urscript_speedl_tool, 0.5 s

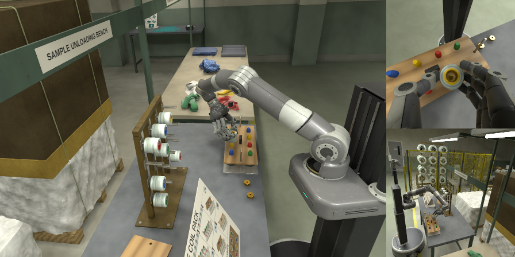R 165 753 1240, 47 79 -40, -61 -3 -79, 49, tips 0 -35 176, 30 29 177, 0 37 179, -30 30 177. Base. Camera 902, -3 50 87, 100 5 0

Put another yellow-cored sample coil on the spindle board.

speedl(in_tool([-0.023, 0.000, 0.033, 0.00, 0.00, 0.00]), a=5)
rq_move(199)
set_thumb([0.000, 0.000, 0.000])
set_index([0.000, 0.000, 0.000])
set_middle([0.000, 0.000, 0.000])
set_ring([0.000, 0.000, 0.000])
set_base([0.000, 0.000, 0.000])
